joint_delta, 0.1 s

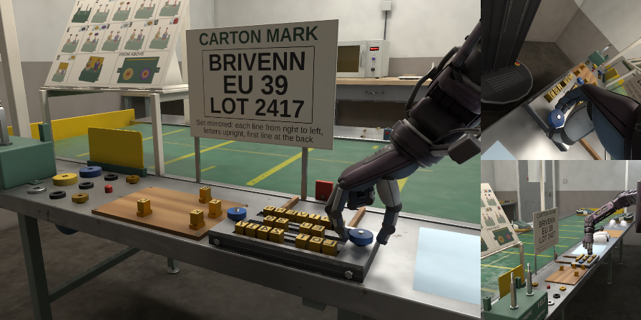R joints 82 64 -115 84 -46 58 77, 415 -284 31, 0 1 -100, -17 99 1, 33, tips 13 16 104, 20 60 105, 6 61 106, -8 36 47, -18 35 43. Torso joints 642. Base. Camera -54 -371 242, 84 48 -24, 49 -87 -1

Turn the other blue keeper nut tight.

R500412496414466665299501t499501500i500501500m500501500r500499503l500498504 T501 B500500500
